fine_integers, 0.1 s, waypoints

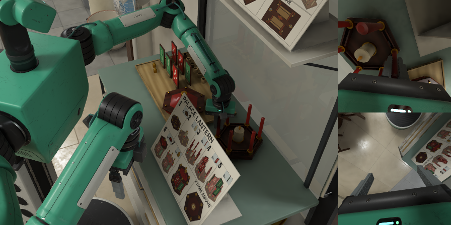R 455 -208 1308, 0 0 -100, 0 100 0, 110. L 573 365 942, 0 0 -100, -99 -13 0, 13. Base. Camera 733 -708 2064, -23 68 -70, 95 31 -2
45513,-20771,130804,2,-31398,16,11000,57318,36527,94249,-23562,20722,4,1297,0,0,0

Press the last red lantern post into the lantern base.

45520,-20731,130810,4,-31408,-3,11000,57321,36433,94333,-23550,20741,-91,2597,-17,25,-2
